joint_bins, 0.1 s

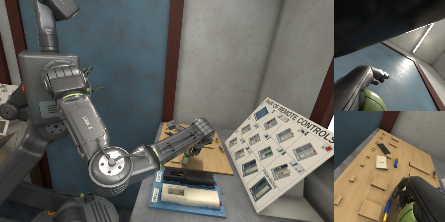R joints 8 60 -1 94 91 -76 -36, 415 -387 17, -13 13 -98, 74 68 0, 32, tips 15 15 108, 16 79 109, 6 44 74, -10 40 66, -22 39 59. L joints -45 16 -17 139 6 66 -5, 218 147 264, 84 -24 49, 44 -24 -86, 96, tips 15 12 123, 21 -106 124, 4 -106 125, -13 -107 122, -28 -104 102. Torso joints 361. Base. Camera -18 -821 435, 56 76 -33, 81 -58 8

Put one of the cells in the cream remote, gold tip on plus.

128 127 127 127 127 129 127 84 128 128 128 128 128 128 128 128 128 128 128 128 128 128 128 128 128 128 128 128 128 128 255 128 128 128 128 128 128 128 128 128 128 128 128 128 128 128 128 128 128 128
